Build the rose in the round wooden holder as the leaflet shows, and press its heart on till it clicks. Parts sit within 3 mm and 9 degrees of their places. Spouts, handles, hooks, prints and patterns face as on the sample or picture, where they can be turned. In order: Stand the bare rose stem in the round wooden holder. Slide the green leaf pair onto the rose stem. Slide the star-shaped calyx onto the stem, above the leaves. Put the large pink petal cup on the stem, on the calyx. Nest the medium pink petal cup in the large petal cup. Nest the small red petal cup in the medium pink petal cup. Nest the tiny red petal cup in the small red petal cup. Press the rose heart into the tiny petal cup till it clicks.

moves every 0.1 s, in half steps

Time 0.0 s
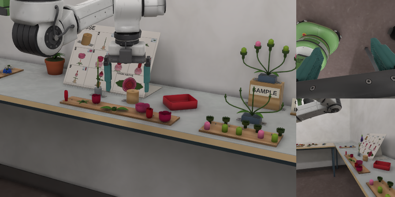C518 R489601576503600504600498492094e487546656

hold
Re504512500
Re512532499
Re515540496
R500498500500500500466e515542496
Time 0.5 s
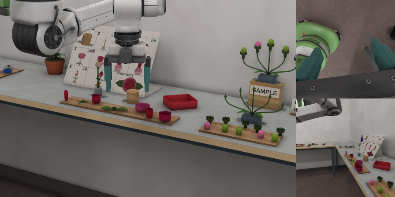C518 R489601576503600504600498492094e489552655

R496500514503500499500e496518509
R492504534504500500500e464480528
R486504562507500499500e427462551
R482506586510502498500e406486564
R478508600512502499500e400526567
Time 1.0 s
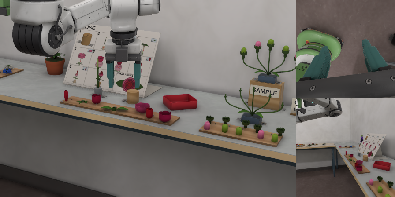C518 R486603591504599510600497491060e476550665

R477510606513502499500
R478508610513500499500
R478508610513500499500
R476508610513502499500
R476508610514502498500
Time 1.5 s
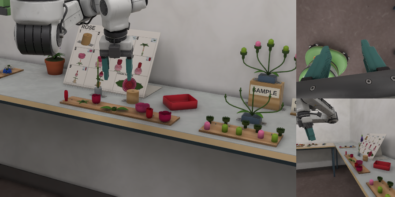C518 R479605620505598521599497490060e442560679

R478508610516502498500
R478508610516502498500
R478508610513500499500e388572490
R477508612513500499500e396580483
R502498501502502501500
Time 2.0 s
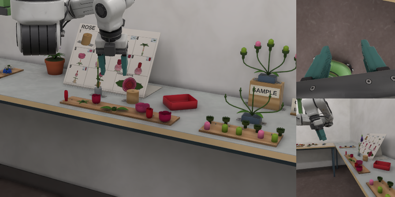C518 R476607638506596529599497489060e417567680

R498500504500500500500
hold
hold
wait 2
R500492500e500492500
R500480500e500480500
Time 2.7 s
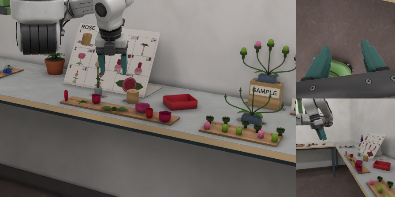C518 R476606638506596528599497489060e416566680

R500468500e500468500
R499456502e500458500
R499448502e502452501
R499450502e500450500
R500514500500500500500e498508499
